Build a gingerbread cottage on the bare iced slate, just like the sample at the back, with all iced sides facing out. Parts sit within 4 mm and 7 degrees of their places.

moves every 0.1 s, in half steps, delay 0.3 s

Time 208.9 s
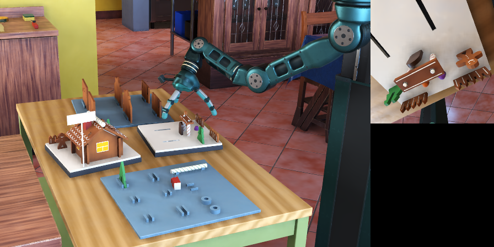C521 R502671721497600499566502575148t500392636i594554638m406554638e567630696

R489492469t500511507i491495507m509495507
R486490464498502501500t500511506i489494508m511494508
R483490459498504501500t500509504i488493506m512493506
R482490457498504501500t500507502i488493504m512493504
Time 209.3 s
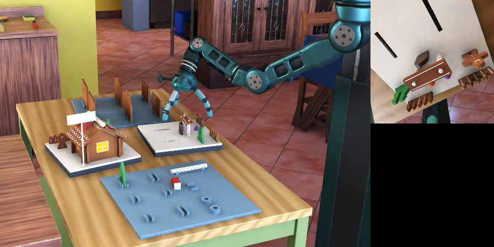C521 R500670717497600499566502575148t500406647i584548645m416548645e566630695

R482492457498506501500t500506501i489494502m511494502
R481492454499506504500t500504500i490494500m509495500
R481492454499504504500t500504500i490494500m511494500
R483492455498504501500t500505500i490494500m510494500
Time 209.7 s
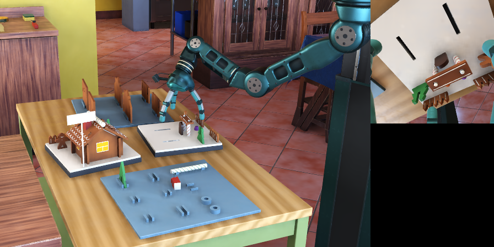C521 R496667708497600498568504573146t500418652i570540652m430540652e564631691

R483494455498506501500t500510500i490494500m511494500
R482494457497506503500t500510500i490494500m511494500
R480494456497506503500t500510500i490494500m511494500
R481494454498506501500t500508500i490494500m511494500
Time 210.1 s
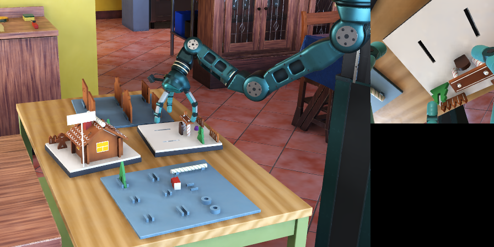C521 R492666698495600497571506570123t500424653i558533653m442533652e563633686

R483494455499506502500t500508500i490494500m511494500
R481494454499506504500t500509500i490494500m510494500
R481496454497506503500t500510500i490494500m510494500
R483496455497506503500t500510500i490494500m510494500
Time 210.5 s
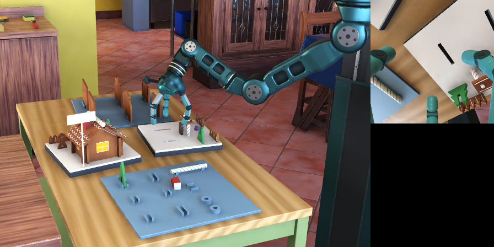C521 R488664688493600495574508566096t500436653i546526653m455526652e561634680

R482496457498506501500t500510500i490494500m510494500
R482496457499506502500t500511500i489494500m510494500
R481496454499506504500t500512500i489494500m510494500
R481498454497506503500t500512500i489494500m510494500
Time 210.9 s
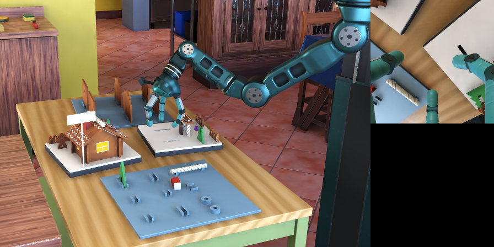C521 R483664678491599494577511563070t500448653i534520653m467519652e560635675

R481498454497506503500t500513500i495497500m505497500
R483498455497506503500t500513500i495497500m505497500
R483498455499506502500t500513500
R481498454499506502500t500502499i495497499m504497499
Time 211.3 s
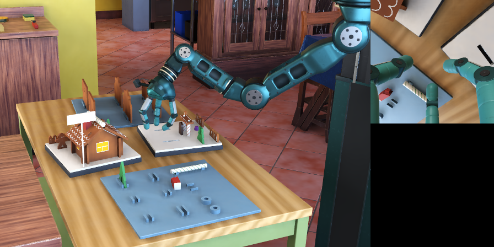C521 R479663668489599493580513559042t500463653i522513653m478513653e559635670

R481498454497506503500t500505497i491495496m508495496
R483500455497506503500t500502500i499500500m501500500
R482500457499506504500t500507499i497498498m504498498
R481500454499506504500t500508498i494497497m506496497
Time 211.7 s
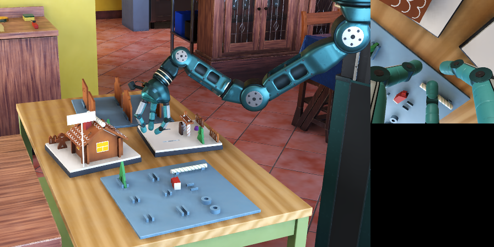C521 R474663658487599492582515555028t500474652i518510652m482510652e557634665

R481500454498506501500t500500501i503502501m497502501
R481502454498506501500t500499501
R483502455497506503500t500497502
R483502455
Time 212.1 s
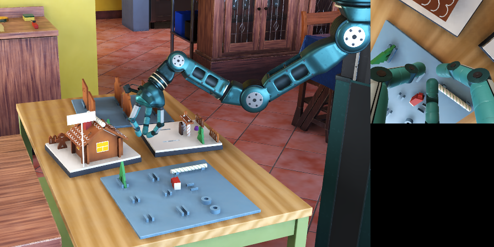C521 R470663648484598492584518551014t500481650i512507649m488507649e556633659

R482504457499504504500
R480504456499506504500
R481506454498506501500
R483508455498506501500
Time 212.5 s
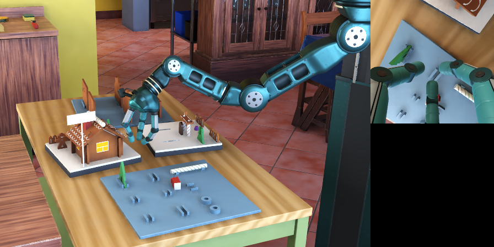C521 R466663638483598490586520547025t500479652i518510652m482510652e554631654

R483510459499506504500
R483510461
R486510464499502502500
R488512471
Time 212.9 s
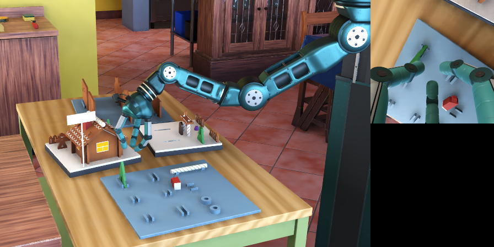C521 R462665628481598490588521543025t500478652i518510652m482510652e552628649

R490512478499502502500
R495510484
R497508489
R497504495
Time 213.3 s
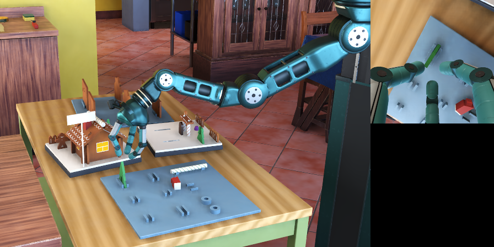C521 R458667621480597490588522541025t500478652i518510652m482510652e551625644

hold
hold
hold
R500516500
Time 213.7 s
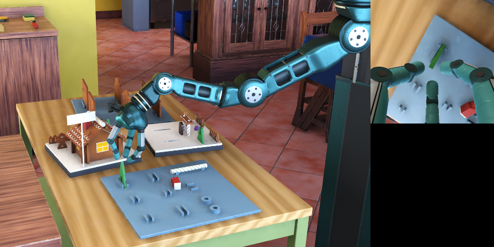C521 R458669619479597490588523541025t500478652i518510652m482510652e550623643

R500532500
R500536500
R500528500
R500516500
hold
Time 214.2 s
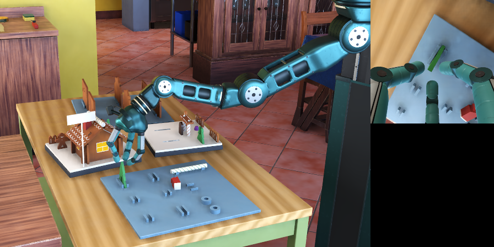C521 R458672619479597490588523541025t500478652i518510652m482510652e550624643

hold
hold
Rt500503500i498499500m501499500
Rt500505500i496498500m503498500
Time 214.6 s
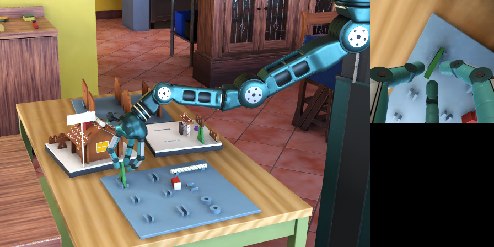C521 R458676619479597490588523541025t500478652i518510652m482510652e550624643

Rt500505500
Rt500505500i496498500m504498500
Rt500505500i496498500m504498500
Rt500505500i496498500
Rt500505500i496498500m504498500
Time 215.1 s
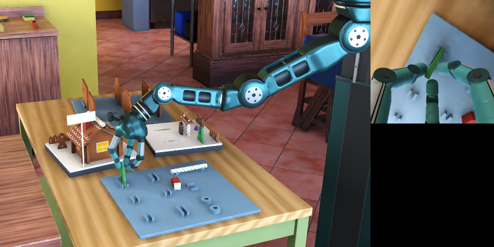C521 R458676619479597490588523541018t500483652i515509652m484509652e550624643

Rt500501500i499499500m501500500
Rt500505497i494497496m506497497
Rt500509495i489494493m511494494
R500498500t500511494i486492492m513492492
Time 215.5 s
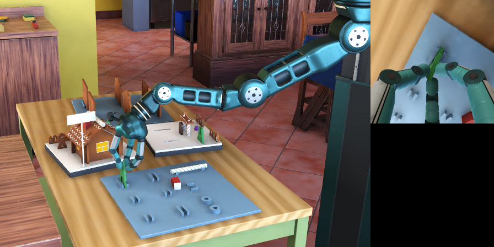C521 R458676619479597490588523541011t500487653i512507653m487507653e550624643

R500486500
R500472500
R498468499
R498474499
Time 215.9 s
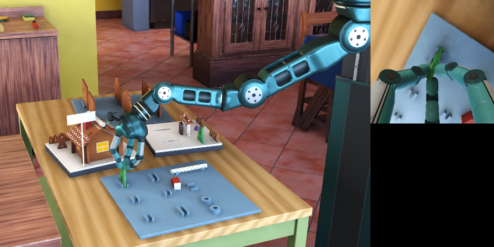C521 R458676619480597490588523541009t500488653i511506652m488507652e550624643

R500486500
Rt500511494i490494493m509495494
hold
hold
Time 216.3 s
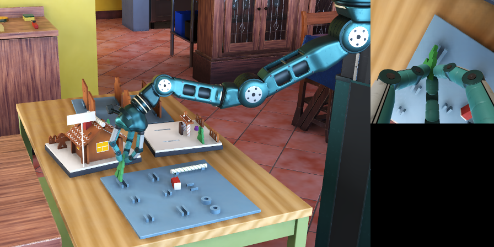C521 R458670619479597490588523541006t500488652i509505651m490506651e550624643

R500476500
R500454500
R500450500
R500462500
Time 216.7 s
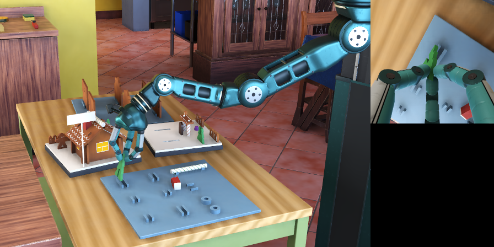C521 R458669619480597490588523541006t500488652i509505651m490506650e550623643

R500480500
R500494500
hold
Ri490493494m508494496
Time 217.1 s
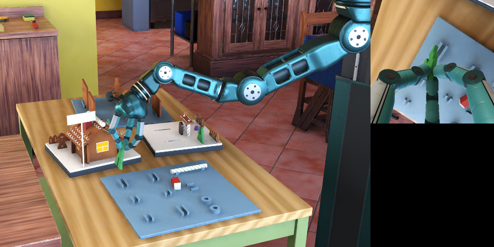C521 R458660619479597490588523541006t500488652i509505651m490506650e549622643

hold
R500492500e500492500
R500478500e500478500
R500464500e500464500
R502452501i490493494m509494495e500456500
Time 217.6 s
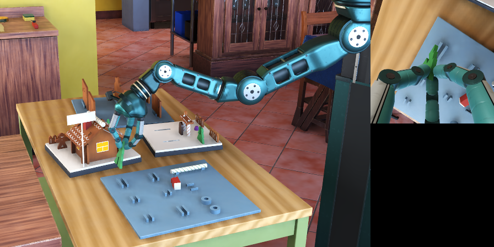C521 R458660619479597490588523541006t500488652i509505651m490506651e549621643

R502444501i490493494m508494495e498452499
R500448500i490493494m508494495e498454499
R500456500i490493494m508494495e498458499
R501460498i490493494m508494495e500458500
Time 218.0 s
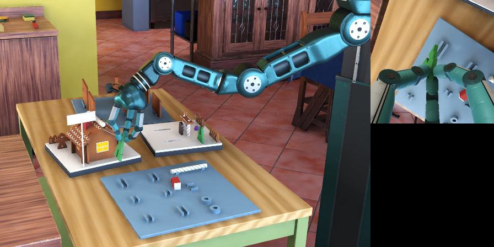C521 R458652619479597490588523541006t500488652i509505651m490506651e549614643

R501458498i490492494m508494495e500456500
R500458500i490492494m508494495e500456500
R500458500i491492494m508494495e500456500
R500462500i491492494m508494495e500458500
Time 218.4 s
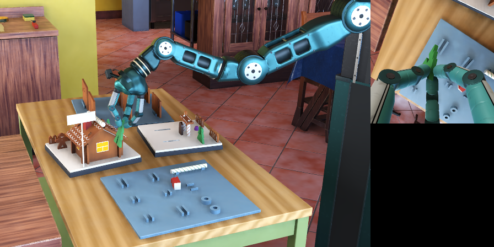C521 R458642619479597490588523541006t500488652i509505651m490506651e549605643

R500472500i491492494m508494495e502464501
Ri491492494m508493495
Ri491492494m508493495
R500500500i491492493m508493495
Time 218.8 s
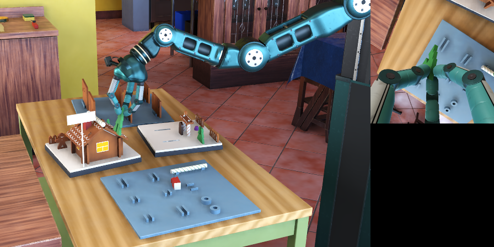C521 R458632619479597490588523541006t500488652i509505651m490506651e549595643

Ri491492493m508493495
Ri491492494m508493495
Ri491492494m508493495
Ri491492494m508493495 B498500504
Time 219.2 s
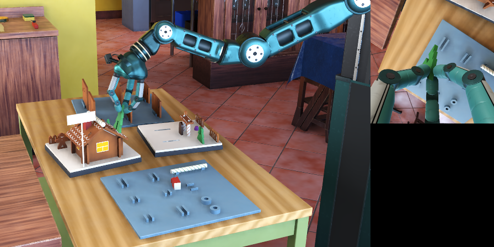C521 R458631619479597490588523541006t500488652i509505651m490506651e549593643

Ri491492494m508493495 B495500511
Ri491492494m508493495 B491500518
Ri491492494m508493495 B487500525
R504498499i491492494m508493495 B483500531
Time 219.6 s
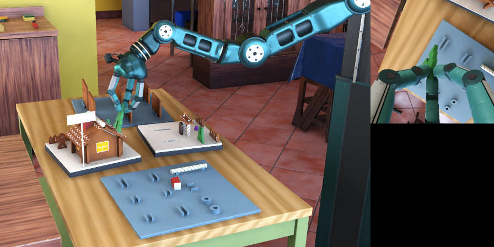C521 R458631619479597490588523541006t500488652i509505651m490506651e549593642

Ri491491494m508493495 B480500538
Ri491491494m508493495 B477499545
R501498498i491491494m508493495 B474499552
Ri491491494m507493495 B471499556
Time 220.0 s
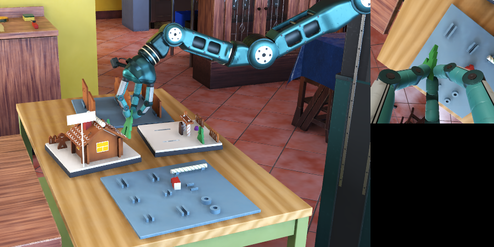C521 R467631607480597488584523549006t500488652i509505651m490506651e556593639

R502498501i491491494m507493495 B468499561
Ri491491494m507493495 B466498567
Ri491491494m507493495 B465498572
Ri492491494m507493495 B464498575
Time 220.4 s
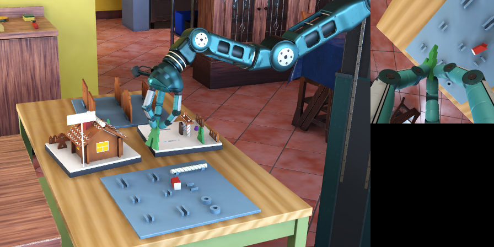C521 R487631588483597485575523562006t500488652i509505651m490506651e569593634

R500500500i492491494m507493495 B463498578
Ri492491494m507493495 B462498580
R500500500i492491494m507493495 B461497581
Ri492491494m507493496 B462497581
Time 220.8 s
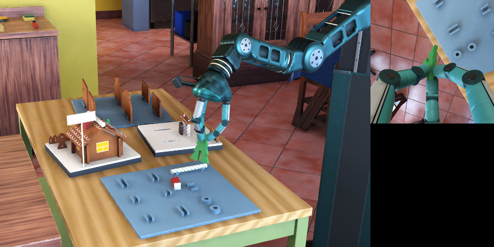C521 R519631568486597481559523577006t500488652i509505651m490506651e589593632

Ri492491494m507493496 B463497578
Ri492491494m507493496 B464498575
Rt500512494i492491494m507493495 B465498573
Ri492491494m507493495 B467498571
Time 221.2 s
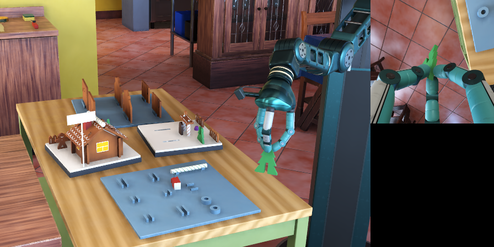C521 R559631555491597479538523590006t500488652i509505651m490506651e610593634

Ri492491494m507493495 B469498567
Rt500511494i492491494m507493495 B471498561
Ri492491494m507493495 B474498555
R498500499i492491494m507493495 B478499547
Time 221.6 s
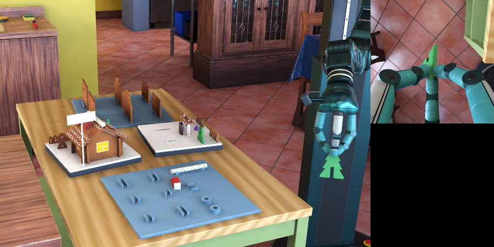C521 R596631552496597477517523596006t500488652i509505651m490506651e629593641

Ri492491494m507493496 B481499539
R496502499i492491494m507493496 B484499534
Ri492491494m506493496 B487499527
Rt500512494i492491494m507493495 B492499519
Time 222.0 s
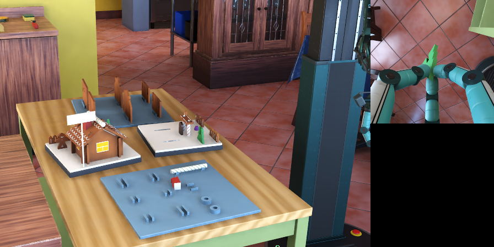C521 R625631556500597477500523597006t500488652i509505651m490506651e642593648

R498500499i492491494m507492495 B496499511
Ri492491494m507492495 B498499505
Rt500511494i492491494m506493495 B495499501
Ri492491494m506493495 B489499497
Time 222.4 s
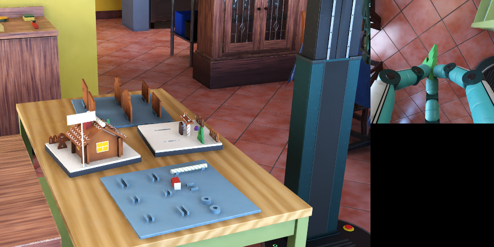C521 R637631560502597477492523597006t500488652i509505651m490506651e647593653

Ri492491494m506493495 B482499492
Ri492491494m506493496 B476500486
Ri492491494m506493496 B469500481
Ri492491494m506493496 B463500478
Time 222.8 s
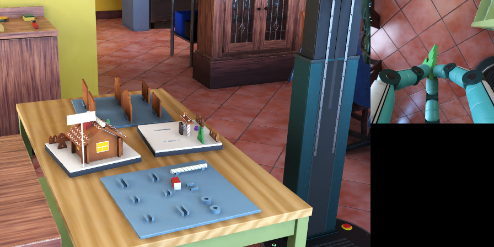C521 R638632561502597477491523597006t500488652i509505651m490506651e646593656

R496500501i492491494m506492496 B458501475
Ri492491494m506492496 B454502472
Ri492491494m506492496 B449502472
Rt500512494i492490494m506492496 B444502472
